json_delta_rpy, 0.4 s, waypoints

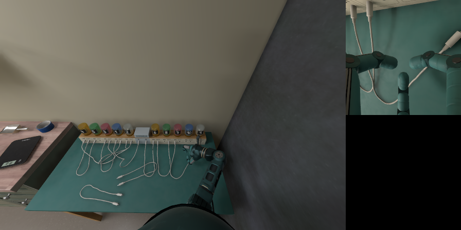R 532 50 55, 22 49 -84, -22 -82 -53, 22, tips 0 -19 137, 17 10 136, -17 10 136. Base. Head 17 43. Camera 109 24 801, 70 22 -68, 30 -96 0

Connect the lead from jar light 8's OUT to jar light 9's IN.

{"arm": {"position": {"x": 15.7, "y": -24.2, "z": 5.3}, "rotation": {"roll": -25.9, "pitch": -9.8, "yaw": 9.5}, "thumb": {"thumb_x": 0.0, "thumb_y": -0.2, "thumb_z": 0.1}, "index": {"index_x": 0.0, "index_y": -0.3, "index_z": 0.6}, "middle": {"middle_x": 0.0, "middle_y": -0.3, "middle_z": 0.6}}, "head": {"pan": -0.1, "tilt": 0.0}}
